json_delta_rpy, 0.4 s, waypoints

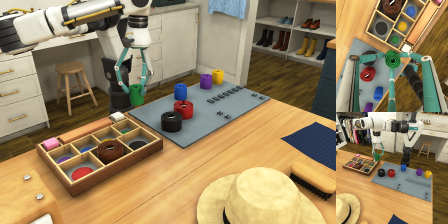R 397 -344 151, -3 -9 -100, -96 27 0, 47, tips 0 -30 198, 26 15 199, -26 14 199. Base. Camera 937 -999 543, -47 73 -49, 84 54 -1

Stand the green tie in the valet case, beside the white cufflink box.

{"arm": {"position": {"x": -7.3, "y": -63.1, "z": -48.5}, "rotation": {"roll": -0.4, "pitch": 0.0, "yaw": 0.0}, "grip": 0.18, "thumb": {"thumb_x": 0.0, "thumb_y": 8.3, "thumb_z": -1.6}, "index": {"index_x": -11.2, "index_y": -6.9, "index_z": -2.9}, "middle": {"middle_x": 12.1, "middle_y": -5.7, "middle_z": -2.8}}, "base": {"forward": 0.0, "left": -0.6, "turn_left": 0.0}}
